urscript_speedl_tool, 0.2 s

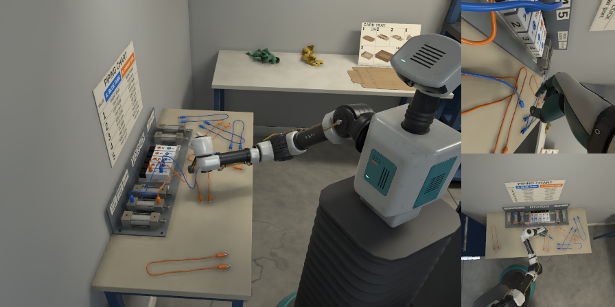R -91 927 1208, 45 70 56, -79 2 61, 13, tips 15 27 124, 15 67 126, 6 43 74, -10 40 66, -21 39 60. Base. Camera 1864, 1 61 79, 100 -2 0

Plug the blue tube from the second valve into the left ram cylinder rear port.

speedl(in_tool([-0.018, 0.047, 0.155, 0.17, -0.38, 0.21]), a=5)
rq_move(221)
set_thumb([0.000, 0.000, 0.000])
set_index([0.000, 0.000, 0.000])
set_middle([0.000, 0.000, 0.000])
set_ring([0.000, 0.000, 0.000])
set_little([0.000, 0.000, 0.000])
set_base([0.000, 0.000, 0.00])
